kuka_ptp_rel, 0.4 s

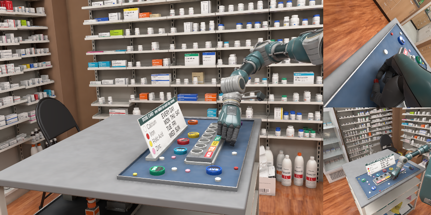R joints 61 82 -86 129 84 -38 -34, 370 -183 1, 13 -5 -99, 27 96 -1, 1, tips 17 35 107, 18 58 108, 7 43 74, -10 40 66, -22 39 59. Torso joints 705. Base. Camera 701 883 379, -9 -97 -21, -99 10 -5

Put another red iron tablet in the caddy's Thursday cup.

PTP_REL {A1 1.92, A2 -0.01, A3 2.05, A4 -1.11, A5 3.77, A6 -2.51, A7 -1.35}
GRIP(0.4)
SET_thumb({thumb_x -0.1, thumb_y 2.2, thumb_z -1.7})
SET_index({index_x 1.1, index_y -2.0, index_z -1.8})
SET_middle({middle_x 0.1, middle_y 0.0, middle_z -5.0})
SET_ring({ring_x 0.1, ring_y 0.0, ring_z -4.6})
SET_little({little_x 0.6, little_y -0.1, little_z -2.8})
